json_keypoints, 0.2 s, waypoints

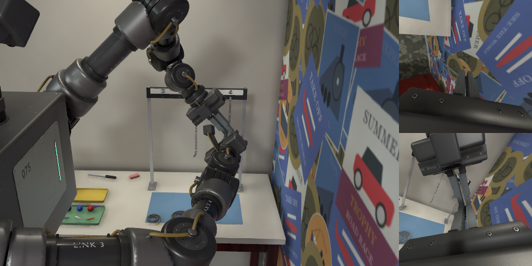R 516 384 404, 15 99 0, 72 -11 68, 5. L 514 407 411, 68 -10 -73, 72 -11 69, 5. Camera 442 -674 882, -1 91 -41, 100 2 1
{"right": {"points": [498.7, 264.9, 404.2, 507.3, 384.9, 395.5, 525.5, 382.2, 412.8]}, "left": {"points": [431.9, 418.7, 497.8, 522.4, 405.5, 419.2, 504.7, 408.2, 402.2]}}

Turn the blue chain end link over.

{"right": {"points": [498.6, 265.3, 404.1, 508.9, 385.0, 397.0, 523.5, 382.9, 411.0]}, "left": {"points": [431.5, 418.4, 497.5, 529.7, 403.9, 426.3, 496.9, 408.7, 394.8]}}
